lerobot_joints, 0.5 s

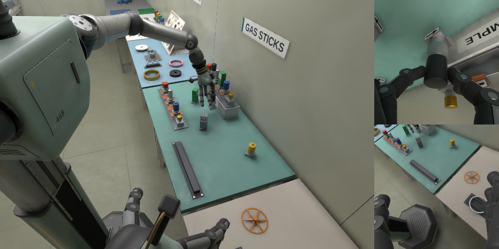R joints -15 79 43 126 -69 39 166, 424 -272 462, 25 77 -58, 91 -39 -13, 126, tips 0 -75 145, 23 74 147, 0 74 147, -23 74 147. L joints 53 78 -71 78 -48 5 -25, 553 567 132, 40 -14 -91, 39 92 3, 25, tips 0 22 144, 23 -89 140, 0 -21 146, -23 -87 141. Torso joints 897. Base. Camera 450 -426 798, -3 75 -67, 100 3 0
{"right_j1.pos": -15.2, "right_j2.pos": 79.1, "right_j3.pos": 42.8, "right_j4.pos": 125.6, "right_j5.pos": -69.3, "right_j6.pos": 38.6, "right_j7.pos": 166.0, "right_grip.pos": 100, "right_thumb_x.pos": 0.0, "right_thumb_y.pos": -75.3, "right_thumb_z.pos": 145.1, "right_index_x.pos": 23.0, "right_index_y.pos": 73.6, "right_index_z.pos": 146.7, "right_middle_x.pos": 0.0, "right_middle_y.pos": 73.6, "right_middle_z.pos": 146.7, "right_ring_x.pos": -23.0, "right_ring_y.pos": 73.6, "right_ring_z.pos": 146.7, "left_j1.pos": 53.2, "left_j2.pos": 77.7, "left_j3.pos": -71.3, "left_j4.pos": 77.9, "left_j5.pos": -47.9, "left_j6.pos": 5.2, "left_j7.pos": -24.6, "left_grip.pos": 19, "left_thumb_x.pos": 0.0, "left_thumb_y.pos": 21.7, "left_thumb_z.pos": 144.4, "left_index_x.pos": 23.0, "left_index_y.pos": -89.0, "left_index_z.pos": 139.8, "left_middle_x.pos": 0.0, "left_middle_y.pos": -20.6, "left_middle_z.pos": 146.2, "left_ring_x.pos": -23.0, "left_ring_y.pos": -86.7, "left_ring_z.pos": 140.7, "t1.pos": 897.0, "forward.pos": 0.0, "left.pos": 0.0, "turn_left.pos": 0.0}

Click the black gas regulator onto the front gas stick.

{"right_j1.pos": -15.3, "right_j2.pos": 79.5, "right_j3.pos": 42.3, "right_j4.pos": 125.3, "right_j5.pos": -68.8, "right_j6.pos": 38.5, "right_j7.pos": 165.9, "right_grip.pos": 100, "right_thumb_x.pos": 0.0, "right_thumb_y.pos": -75.3, "right_thumb_z.pos": 145.1, "right_index_x.pos": 23.0, "right_index_y.pos": 73.6, "right_index_z.pos": 146.8, "right_middle_x.pos": 0.0, "right_middle_y.pos": 73.6, "right_middle_z.pos": 146.8, "right_ring_x.pos": -23.0, "right_ring_y.pos": 73.6, "right_ring_z.pos": 146.8, "left_j1.pos": 43.9, "left_j2.pos": 95.1, "left_j3.pos": -71.4, "left_j4.pos": 109.2, "left_j5.pos": -32.7, "left_j6.pos": -27.7, "left_j7.pos": 27.3, "left_grip.pos": 8, "left_thumb_x.pos": 0.0, "left_thumb_y.pos": -4.3, "left_thumb_z.pos": 132.3, "left_index_x.pos": 23.0, "left_index_y.pos": -81.8, "left_index_z.pos": 143.5, "left_middle_x.pos": 0.0, "left_middle_y.pos": 17.4, "left_middle_z.pos": 126.2, "left_ring_x.pos": -23.0, "left_ring_y.pos": -79.7, "left_ring_z.pos": 144.7, "t1.pos": 897.2, "forward.pos": 0.0, "left.pos": 0.0, "turn_left.pos": 0.0}
